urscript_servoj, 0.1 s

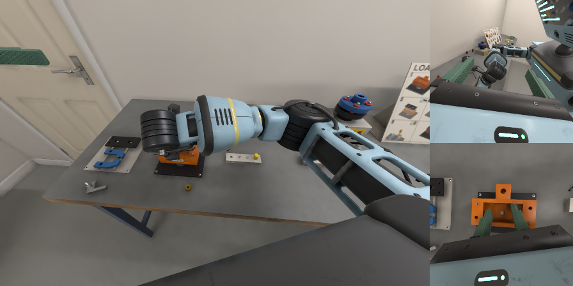R joints 109 8 -85 100 -129 97 92, 529 28 79, 53 -4 -85, -8 -100 0, 40. L joints 80 42 -9 104 -47 80 -34, 439 198 375, -11 -99 -7, -99 11 -1, 110. Torso joints 402. Base. Head -14 47. Camera 193 -19 447, 66 -16 -73, -24 -97 0
servoj([1.9099, 0.1477, -1.4851, 1.7486, -2.2521, 1.6934, 1.6055]) # right
rq_move(163) # right
servoj([1.3983, 0.7334, -0.1588, 1.8214, -0.8150, 1.4040, -0.5876]) # left
rq_move(0) # left
set_torso([0.402])
set_base([0.000, 0.000, 0.0000])
set_head([-0.2404, 0.8202])

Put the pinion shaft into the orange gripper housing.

servoj([1.9140, 0.1497, -1.4804, 1.7492, -2.2477, 1.6971, 1.6027]) # right
set_base([0.000, 0.000, -0.0001])
set_head([-0.2390, 0.8192])
